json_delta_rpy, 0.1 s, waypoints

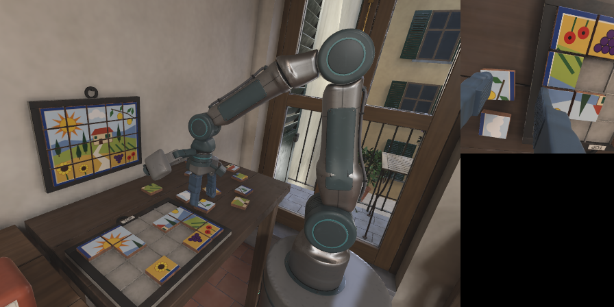R 414 88 921, 4 5 -100, 17 98 6, 61. Base. Camera 27 610 1332, 44 -83 -35, -86 -50 10

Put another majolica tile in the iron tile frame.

{"arm": {"position": {"x": 25.7, "y": -64.0, "z": -4.3}, "rotation": {"roll": -0.2, "pitch": 0.0, "yaw": -1.8}}, "base": {"forward": 0.2, "left": 0.1, "turn_left": 0.0}}
